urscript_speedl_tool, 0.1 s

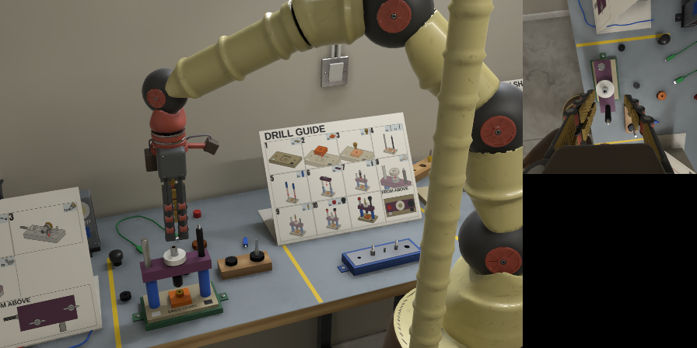R -192 551 904, -4 100 2, -25 -3 97, 56. Base. Camera 765, -1 44 90, 100 3 0

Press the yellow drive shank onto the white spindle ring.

speedl(in_tool([-0.169, 0.147, -0.157, -0.38, 0.52, 0.19]), a=5)
rq_move(148)
set_base([0.000, 0.000, 0.00])
